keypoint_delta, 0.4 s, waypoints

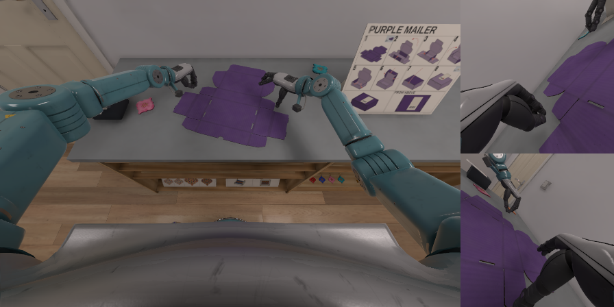R 168 465 518, -27 91 31, -59 -41 69, 96, tips 15 -12 123, 21 106 124, 4 106 125. L -165 473 586, 18 93 32, -43 37 -82, 0, tips 15 -41 124, 22 -51 125, 4 -49 124. Base. Head 0 63. Camera 1280, 0 89 45, 100 0 0

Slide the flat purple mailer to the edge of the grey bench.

R500519501501499498502501499t500500500i500500500 L499534498503496512502495511t500496500i500502499m500501500 B500500500 E499499
